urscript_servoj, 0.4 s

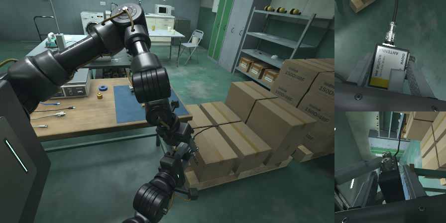R joints 18 -6 -43 108 3 -37 -104, 549 134 142, 76 65 -2, 21 -27 -94, 42. L joints 118 20 -116 122 -69 -18 52, 551 156 153, 53 1 -85, 57 -74 35, 56. Torso joints 708. Camera 335 -206 587, 29 77 -58, 95 -30 8
servoj([0.3097, -0.1093, -0.7521, 1.8933, 0.0444, -0.6444, -1.8110]) # right
rq_move(157) # right
servoj([2.0582, 0.3447, -2.0263, 2.1314, -1.2022, -0.3077, 0.9115]) # left
rq_move(125) # left
set_torso([0.708])

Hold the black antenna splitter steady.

servoj([0.3242, -0.1203, -0.7515, 1.8643, 0.0451, -0.6351, -1.8096]) # right
servoj([2.0594, 0.3447, -2.0259, 2.1334, -1.2031, -0.3087, 0.9136]) # left
rq_move(147) # left
